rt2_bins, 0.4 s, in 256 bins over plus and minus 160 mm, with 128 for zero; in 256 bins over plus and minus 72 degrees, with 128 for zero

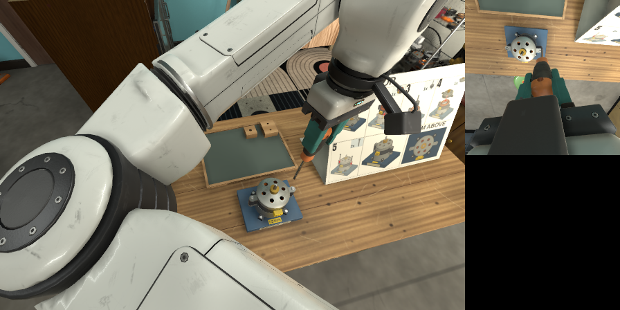R 710 -23 282, 0 -1 -100, 29 -96 1, 31. Base. Head -12 56. Camera 512 181 576, 55 -11 -83, -20 -98 0

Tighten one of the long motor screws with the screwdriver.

0 123 129 125 128 130 202 255 128 128 128 128 128
